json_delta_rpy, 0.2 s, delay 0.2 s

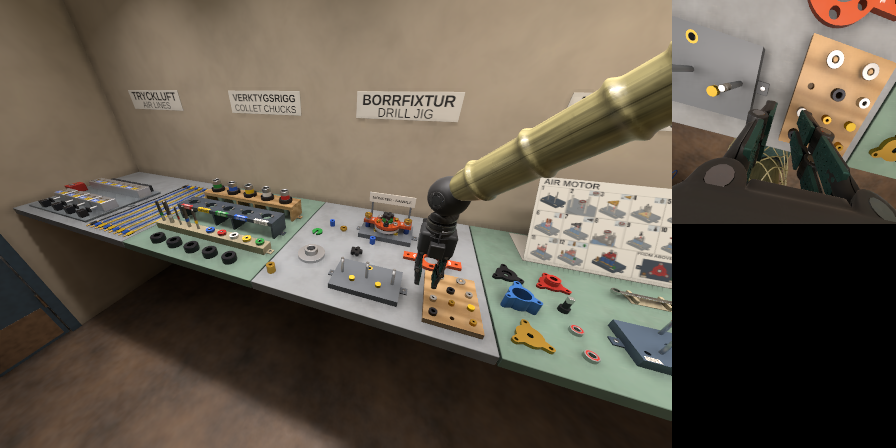R 589 -266 101, 0 1 -100, -39 -92 -1, 30. Base. Head -2 31. Camera 140 -4 536, 86 -4 -51, -4 -100 0

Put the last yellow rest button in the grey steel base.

{"arm": {"position": {"x": -16.8, "y": -42.0, "z": -10.2}}}
